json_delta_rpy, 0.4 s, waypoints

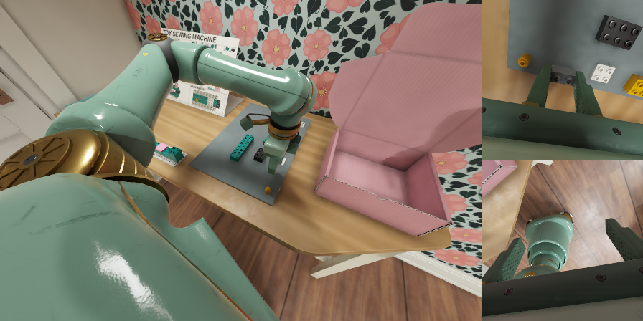R 457 -228 229, 0 0 -100, 0 -100 0, 110. L 425 216 65, 1 0 -100, 92 39 0, 31. Base. Head 49 49. Camera 161 58 420, 43 50 -75, 75 -66 0

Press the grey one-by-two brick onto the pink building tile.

{"right": {"position": {"x": -0.3, "y": 0.7, "z": 0.3}, "rotation": {"roll": 0.0, "pitch": -0.1, "yaw": 0.0}}, "left": {"position": {"x": -23.1, "y": 84.8, "z": 34.6}, "rotation": {"roll": 0.1, "pitch": 0.2, "yaw": -0.9}, "grip": 0.19}, "base": {"forward": 0.0, "left": -0.1, "turn_left": 0.0}}
